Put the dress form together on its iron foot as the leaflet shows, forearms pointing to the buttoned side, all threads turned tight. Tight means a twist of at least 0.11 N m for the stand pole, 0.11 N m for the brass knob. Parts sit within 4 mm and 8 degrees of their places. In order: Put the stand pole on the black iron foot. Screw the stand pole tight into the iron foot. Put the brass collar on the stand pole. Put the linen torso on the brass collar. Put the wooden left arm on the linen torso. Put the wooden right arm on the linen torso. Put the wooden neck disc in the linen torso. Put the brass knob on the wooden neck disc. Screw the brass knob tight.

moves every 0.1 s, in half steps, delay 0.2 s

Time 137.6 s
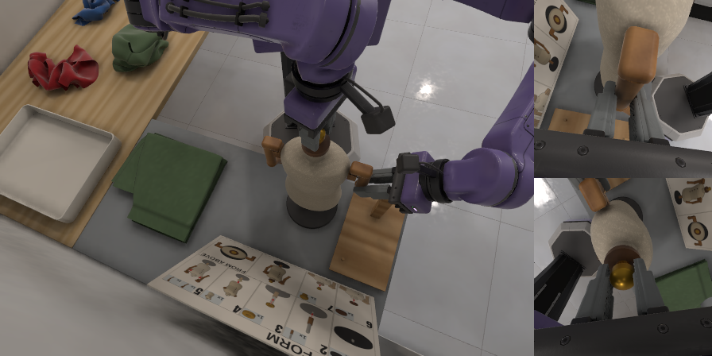C566 R506606311500600500431500427027e443575361 L527641302431568524534501594020e612600358

R501500501500644500500
R501500501500644500500
R500500500500644500500
R500500500500644500500
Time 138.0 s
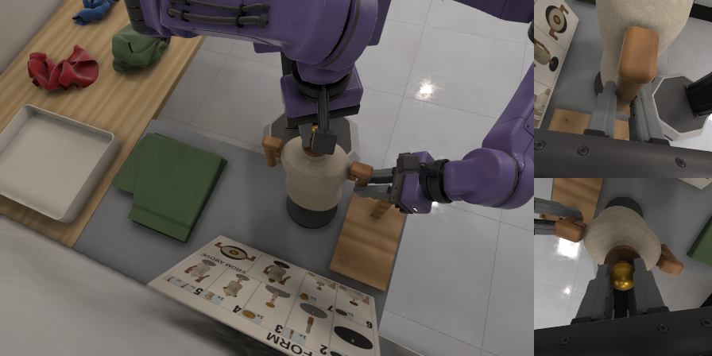C566 R506606311500600500400500494027e443577360 L527641302431568524534501594020e612600358

R500500500500644500500e501522487
R500500500500644500500
R500500500500644500500
R500500500500644500500
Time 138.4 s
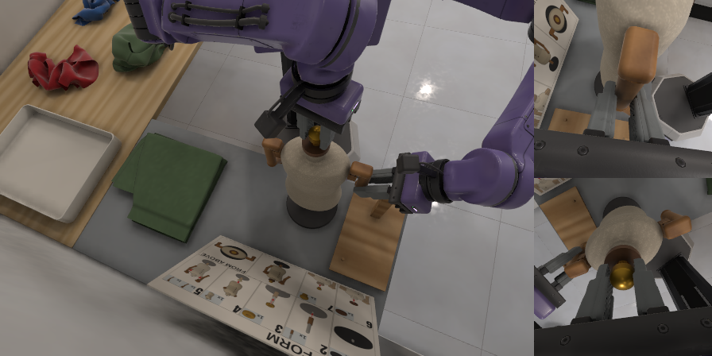C566 R506606311500600500424500564027e443579359 L527641302431568524534501594020e612600358

R501500501500644500500
R501500501500638500500
R501500501500602500500
hold
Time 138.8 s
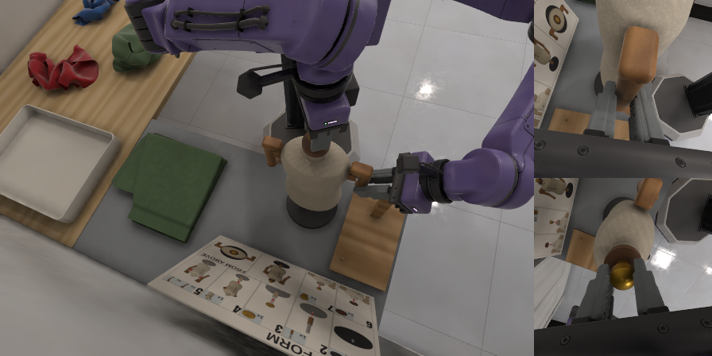C566 R506606311500600500489500599027e444582357 L527641302431568524534501594020e612600358

R499500501500526500500
hold
hold
hold
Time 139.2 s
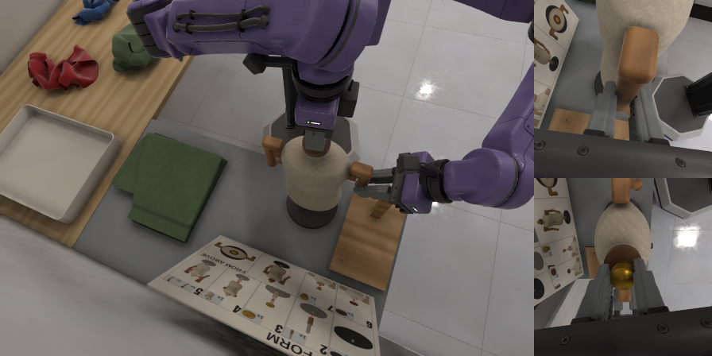C566 R506606311500600500523500597027e444584357 L527641302431568524534501594020e612600358

R500500500500500500512
hold
hold
hold
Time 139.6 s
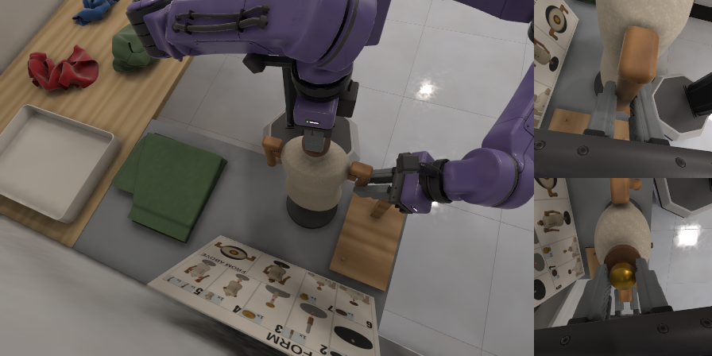C566 R506606311500600500524500597039e444584357 L527641302431568524534501594020e612600358

R500498500500494500500
R500498500500456500500
R500498500500412500500
R500500500500376500500
R500500500500358500500
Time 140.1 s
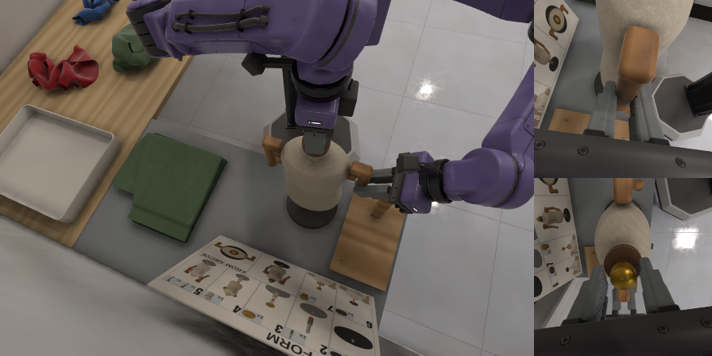C566 R506606311500600500515500599039e444584357 L527641302431568524534501594020e612600358

R500500500500350500500
R499500501500348500500
R500500500500348500500
R500500500500348500500
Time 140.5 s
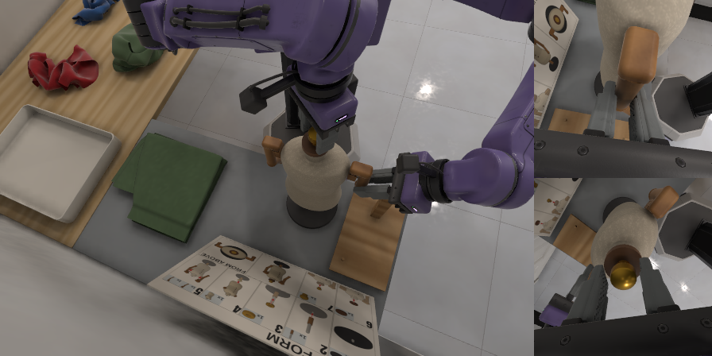C566 R506606311500600500445500583039e443581358 L527641302431568524534501594020e612600358

R500498500500348500500
R500498500500346500500
R500498500500346500500
R501500501500348500500
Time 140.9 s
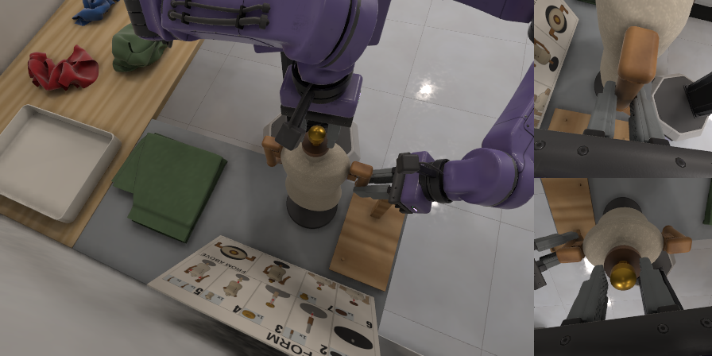C566 R506606311500600500402500519039e443578360 L527641302431568524534501594020e612600358

R500500500501348499500
R500500503501348499500
R500500500500348500500
R500500500500348500500
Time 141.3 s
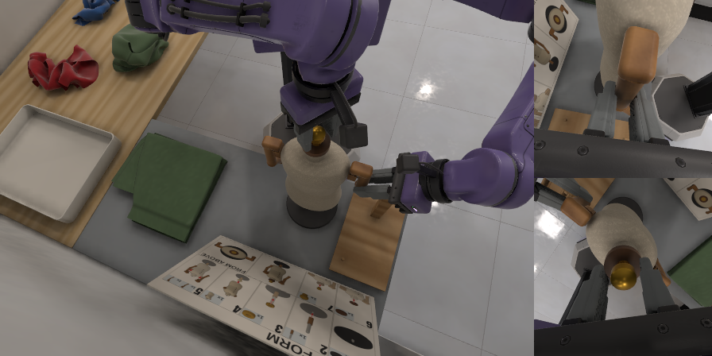C566 R506606311500600500419500442039e443576361 L527641302431568524534501594020e612600358

R500500500500348500500
R500498500500346500500
R499498501500346500500
R499500501500352500500
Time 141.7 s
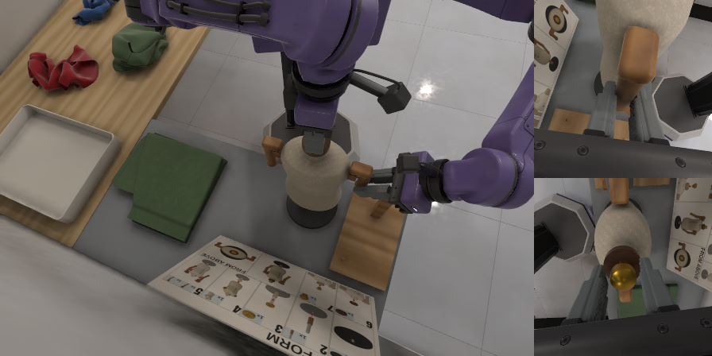C566 R506606311500600500485500401039e444574362 L527641302431568524534501594020e612600358

R500500500500376500500
R500500500500406500500
R500500500500442500500
hold
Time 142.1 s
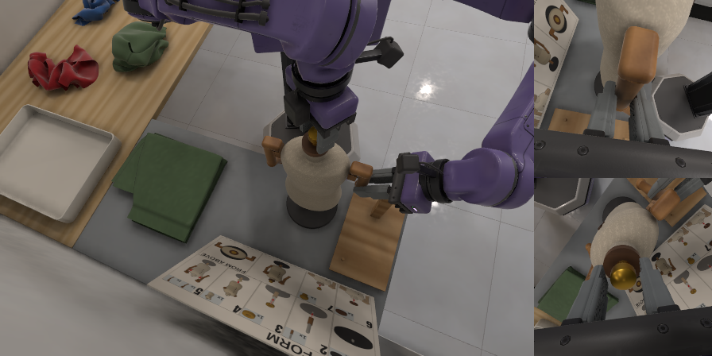C566 R506606311500600500556500417039e444572363 L527641302431568524534501594020e612600358

hold
R500498500500496500461
hold
hold
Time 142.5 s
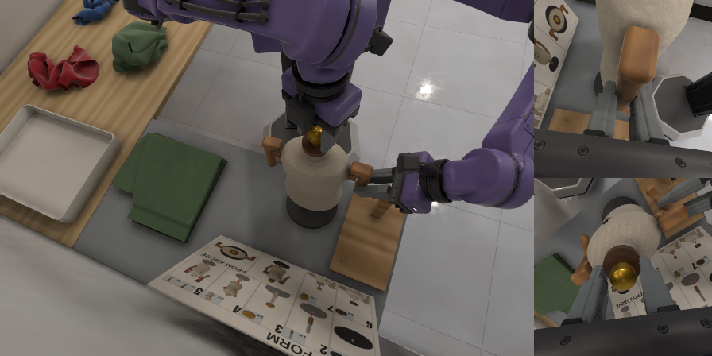C566 R506606311500600500570500429039e444572363 L527641302431568524534501594020e612600358

hold
R500500500500508500500e498508496
R499500501500542500500
R500500500501584499500
R500500500501618499500
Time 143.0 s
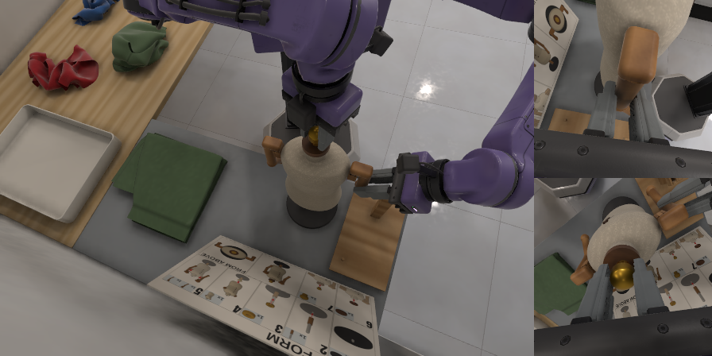C566 R506606311500600500570500429027e444572363 L527641302431568524534501594020e612600358

R500500500500634500500
R500500500500640500500
R500500503500642500500
R499500501500644500500
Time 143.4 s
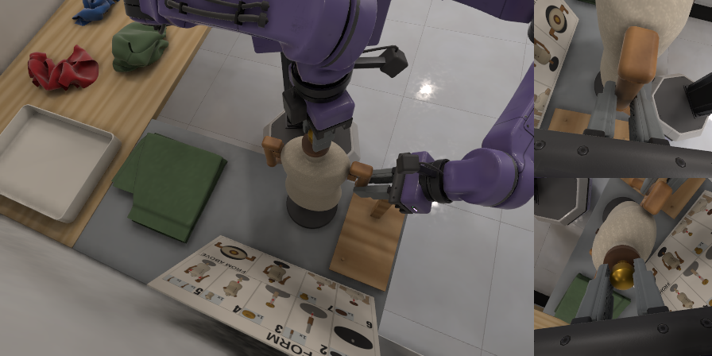C566 R506606311500600500528500404027e444574362 L527641302431568524534501594020e612600358

R499500501500644500500
R500500500500644500500
R500500500500644500500
R501498501500644500500
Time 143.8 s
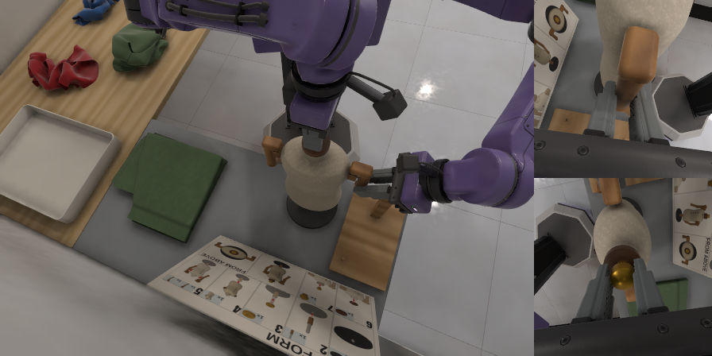C566 R506606311500600500455500411027e443575362 L527641302431568524534501594020e612600358

R501498501500644500500e498516490
R500498500500644500500
R500498500500644500500
R500498500500644500500
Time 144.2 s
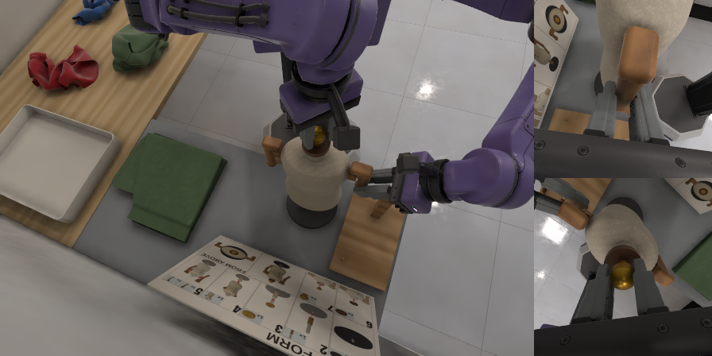C566 R506606311500600500406500467027e443576361 L527641302431568524534501594020e612600358

R500498503500644500500
R500498503500644500500
R500498503500644500500
R500498500500644500500
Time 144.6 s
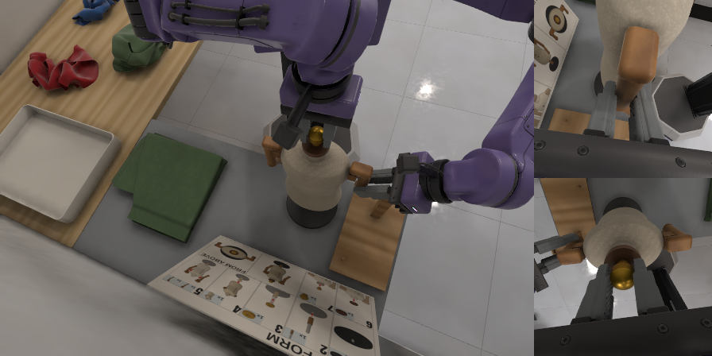C566 R506606311500600500409500541027e443579359 L527641302431568524534501594020e612600358

R500498500500644500500
R500498500500644500500
R500498500500638500500
R499498501500602500500
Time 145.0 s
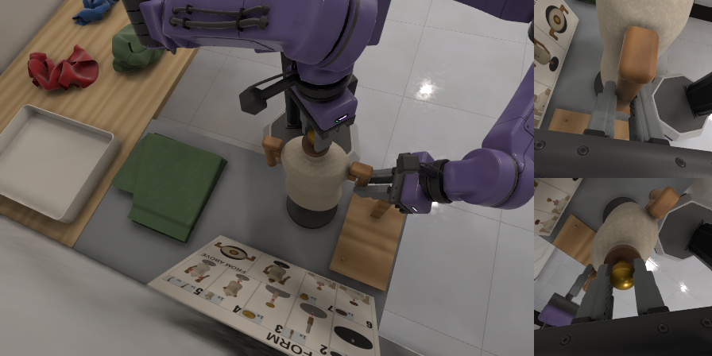C566 R506606311500600500461500592027e443581358 L527641302431568524534501594020e612600358

hold
R500498503499526499500
hold
hold
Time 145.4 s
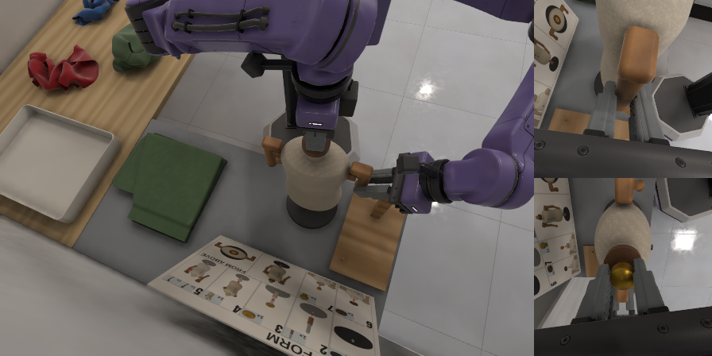C566 R506606311500600500520500598027e443583357 L527641302431568524534501594020e612600358

R500498500
R500498500500500500512
hold
hold
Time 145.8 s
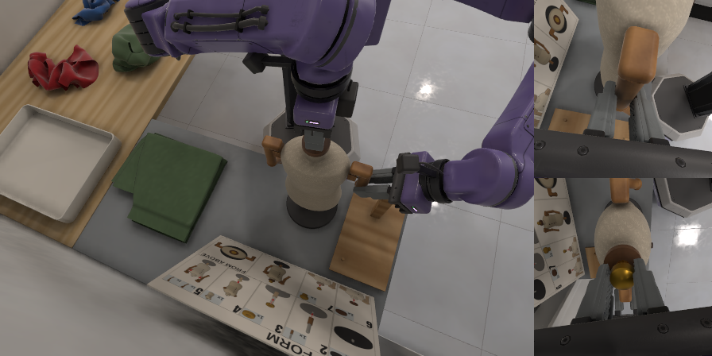C566 R506606311500600500524500597027e443583357 L527641302431568524534501594020e612600358

hold
R500500500500494500500
R500500500500456500500
R500500500500412500500
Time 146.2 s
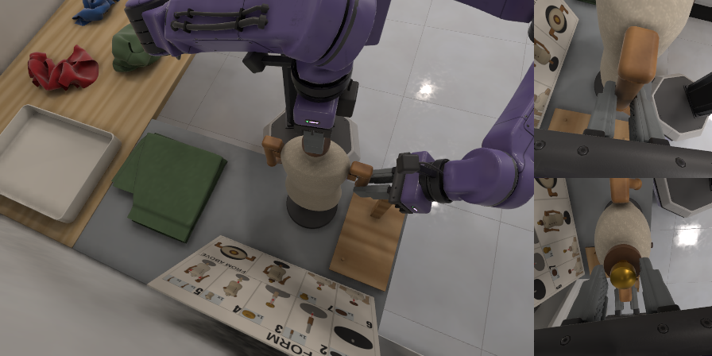C566 R506606311500600500524500597039e443583357 L527641302431568524534501594020e612600358

R500500500500376500500
R500500500500358500500
R500500500500350500500
R500498500500348500500
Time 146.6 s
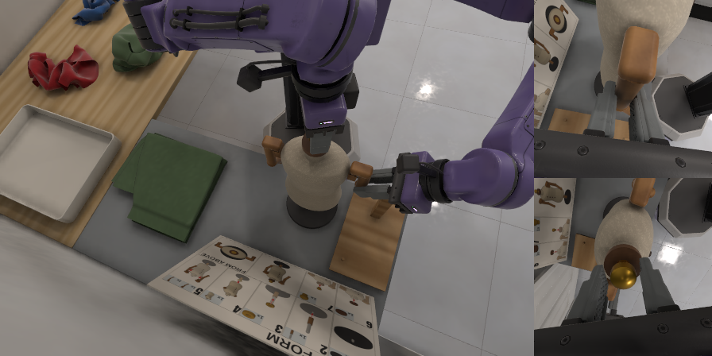C566 R506606311500600500481500598039e443582358 L527641302431568524534501594020e612600358

R500498500500348500500
R500500500500348500500
R500500500500348500500e500492506
R500500500500346500500
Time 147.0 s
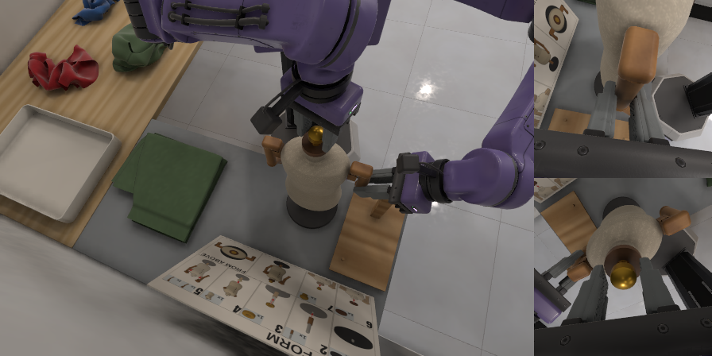C566 R506606311500600500417500556039e443579359 L527641302431568524534501594020e612600358

R500498500500346500500
R500498500499346499500
R499500501500348500500
R499500501500348500500
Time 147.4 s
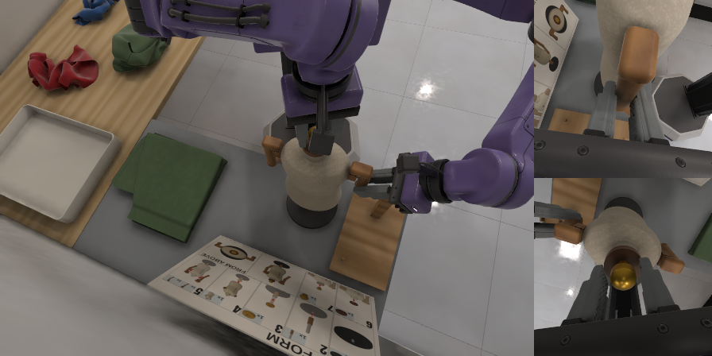C566 R506606311500600500402500478039e443577360 L527641302431568524534501594020e612600358

R499500501500348500500
R500500500501348499500
R500500500501348499500
R500498500500348500500
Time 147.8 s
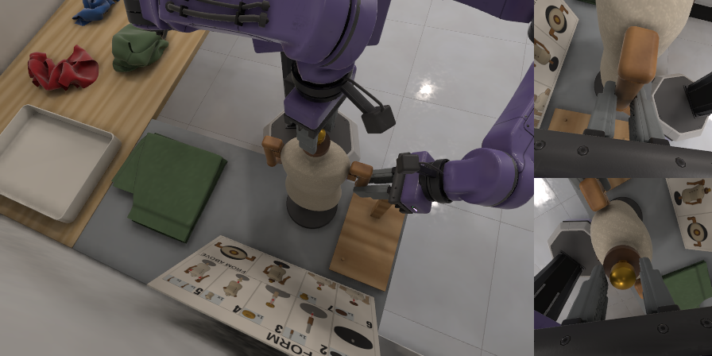C566 R506606311500600500448500415039e443575362 L527641302431568524534501594020e612600358

R501498501500346500500
R500500500500352500500
R500500500500374500500
R500500500500406500500
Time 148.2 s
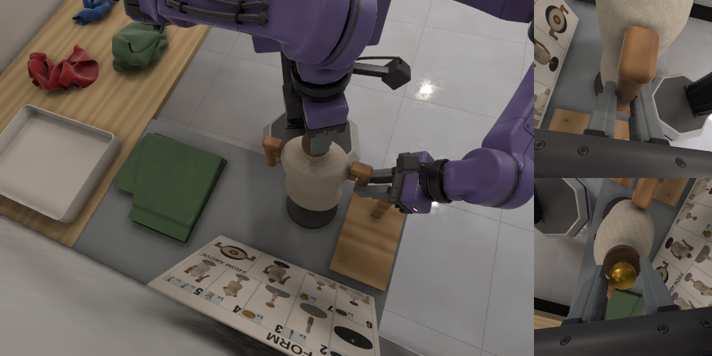C566 R506606311500600500525500403039e444573363 L527641302431568524534501594020e612600358

R500500500500442500500
hold
hold
R500498500500496500461
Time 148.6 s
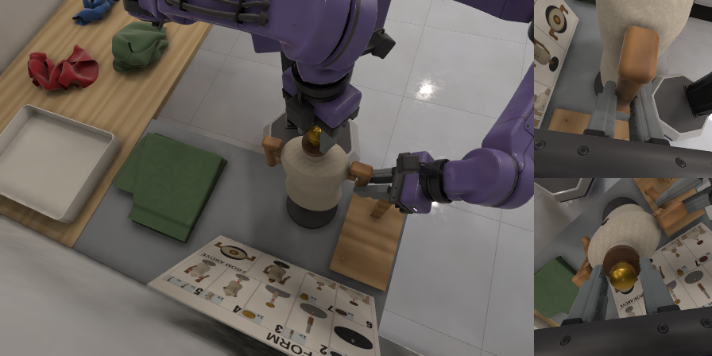C566 R506606311500600500568500427039e444572363 L527641302431568524534501594020e612600358

hold
hold
hold
R499500501500508500500
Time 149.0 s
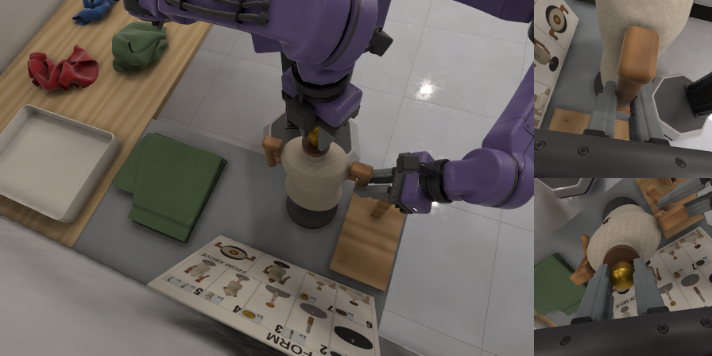C566 R506606311500600500571500429027e444572363 L527641302431568524534501594020e612600358

R499500501500542500500
R499500501500584500500
R500500500500618500500
R500500500500634500500
R500500500500640500500e500514492
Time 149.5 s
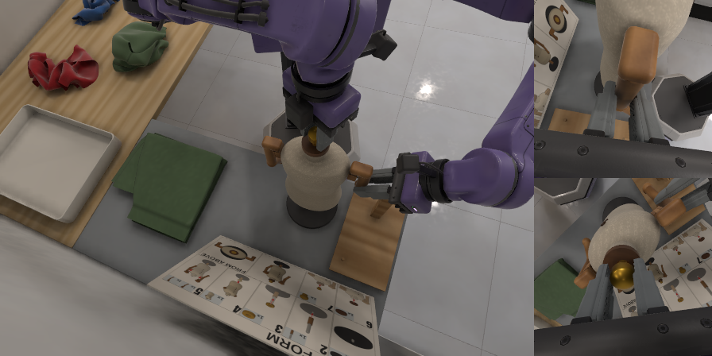C566 R506606311500600500558500419027e444572363 L527641302431568524534501594020e612600358

R501500501500642500500
R500500500500644500500
R500500500500644500500
R500500500500644500500
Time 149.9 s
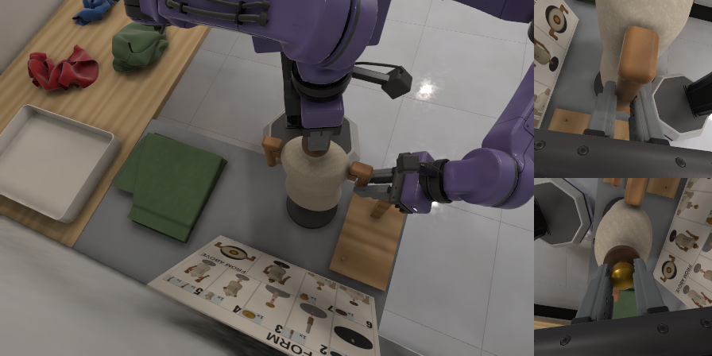C566 R506606311500600500491500400027e444574362 L527641302431568524534501594020e612600358

R500498500500644500500
R501498501500644500500
R500498500500644500500
R500498503500644500500
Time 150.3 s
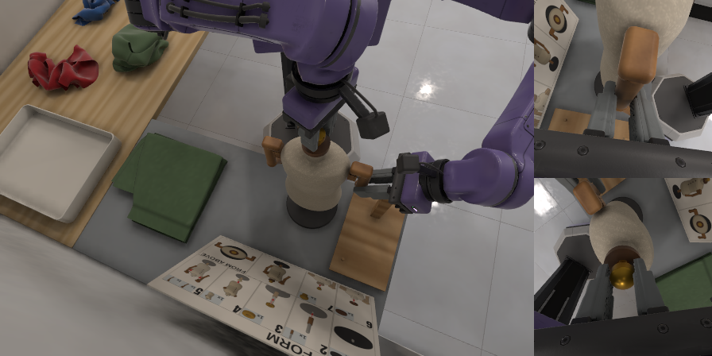C566 R506606311500600500425500434027e444575361 L527641302431568524534501594020e612600358

R500498503499644499500
R500498503499644499500
R500498500500644500500
R500498500500644500500e500520489
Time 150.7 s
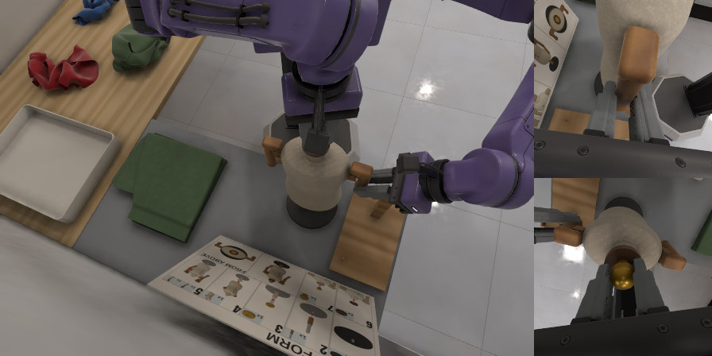C566 R506606311500600500400500504027e443577360 L527641302431568524534501594020e612600358

R500498500500644500500
R500498500500644500500
R499498501500644500500
R500498500500644500500
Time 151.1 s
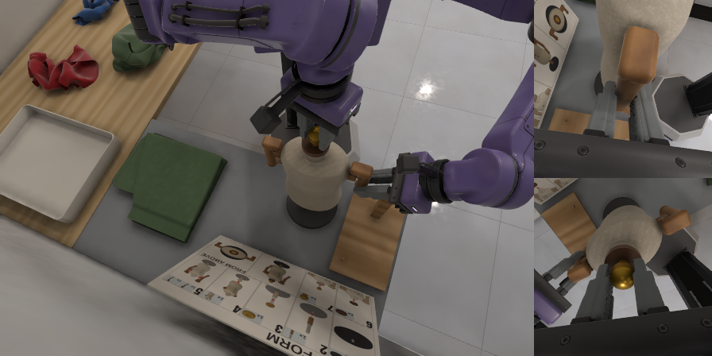C566 R506606311500600500430500571027e443580359 L527641302431568524534501594020e612600358

R501498501500638500500
R501498501500602500500
R501498501499562499500
hold
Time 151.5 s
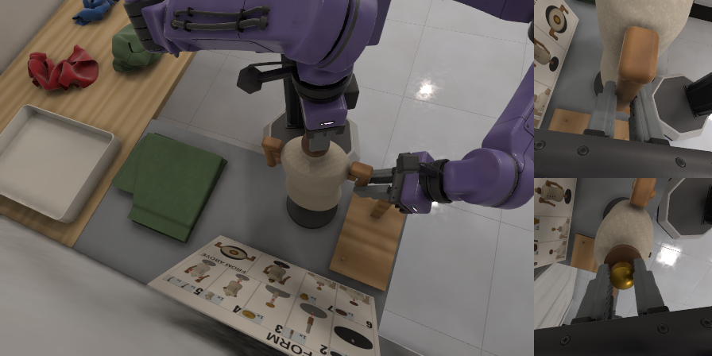C566 R506606311500600500498500600027e444582357 L527641302431568524534501594020e612600358

R499498501
hold
R500498500500500500500
R500498500
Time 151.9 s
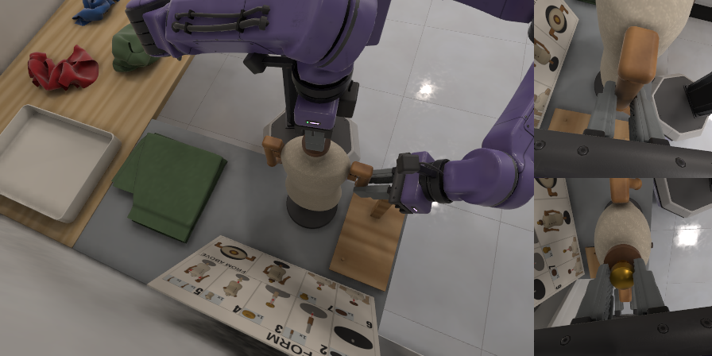C566 R506606311500600500524500597027e443583357 L527641302431568524534501594020e612600358

hold
hold
hold
hold
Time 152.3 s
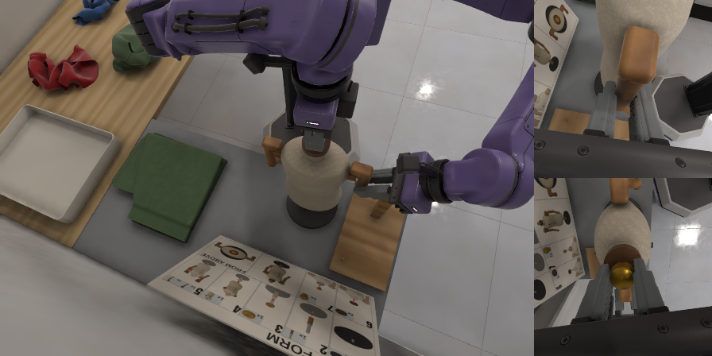C566 R506606311500600500525500597027e443583357 L527641302431568524534501594020e612600358

hold
R500496503
hold
hold
R499496501500500500512
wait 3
R500500500500476500500
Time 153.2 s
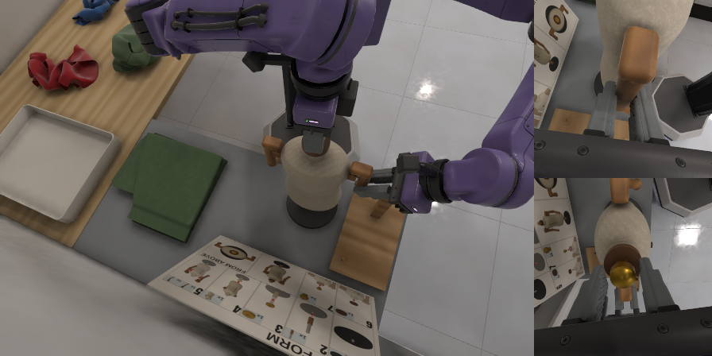C566 R506606311500600500525500597039e443583357 L527641302431568524534501594020e612600358

R500500500500432500500
R500500500500388500500
R500500500500360500500
R500500500500348500500
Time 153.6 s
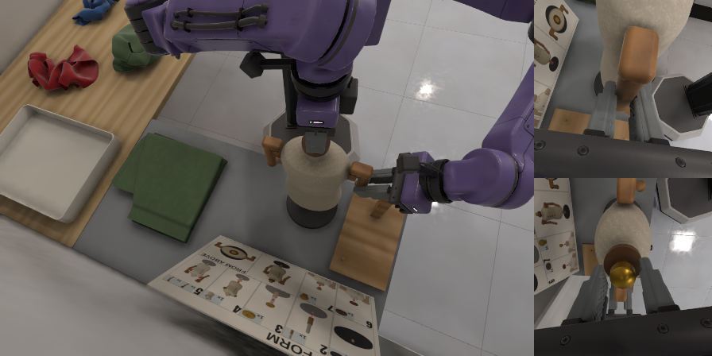C566 R506606311500600500508500600039e443583357 L527641302431568524534501594020e612600358

R500500500500344500500
R500498500500344500500
R500500500500342500500
R501498501499342499500
